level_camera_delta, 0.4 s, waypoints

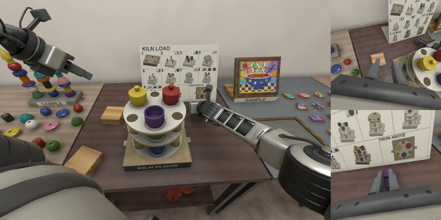R 147 432 522, -12 51 85, 99 0 15, 15. L -260 198 385, 32 77 56, 87 -1 -49, 32. Base. Head 32 43. Camera 473, 0 68 74, 100 0 0

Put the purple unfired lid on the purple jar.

R511402396501489501494 L500500500 B500500500 E500499
